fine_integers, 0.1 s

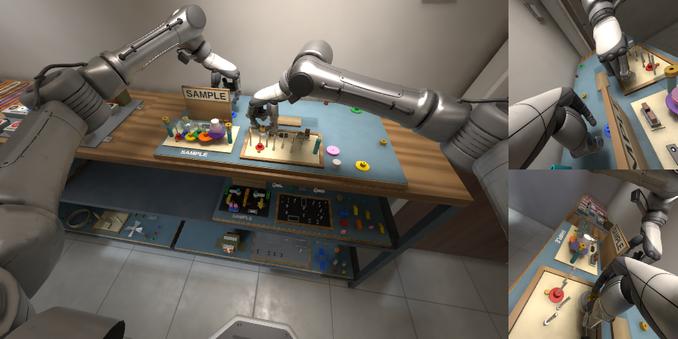R 657 70 912, 0 0 -100, 32 95 0, 6, tips 17 35 122, 18 68 124, 7 47 80, -11 44 71. L 771 206 932, 0 0 -100, -26 97 0, 12, tips 15 -31 134, 16 -71 135, 7 -47 80, -11 -43 71. Base. Camera 136 14 1296, 67 11 -74, 16 -99 0
65748,7042,91194,5075,30961,-49,626,1712,3504,12214,1816,6779,12354,680,4721,8002,-1051,4367,7132,77103,20614,93244,4067,-31113,28,1175,1535,-3101,13403,1618,-7058,13540,717,-4734,8028,-1054,-4336,7081,0,0,0

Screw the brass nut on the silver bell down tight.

65658,7161,91281,4678,31066,4,0,1812,4505,11867,1966,5848,11953,676,4734,7921,-1049,4370,7117,77072,20616,93273,4067,-31112,35,1198,1516,-3094,13403,1600,-7040,13533,709,-4740,7999,-1057,-4351,7066,1,-5,1
